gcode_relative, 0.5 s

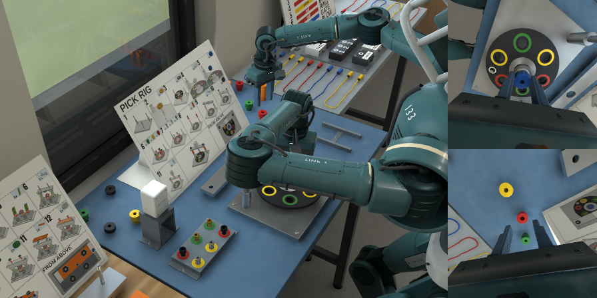R 611 -225 879, 0 0 -100, 27 96 0, 43. L 381 38 886, 0 0 -100, 96 27 0, 32. Base. Camera -27 979 1780, 43 -65 -63, -84 -54 -1

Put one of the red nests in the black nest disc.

T2 G91 G1 X0.0 Y0.0 Z0.0 A0.2 B-0.2 C2.7 S46.8
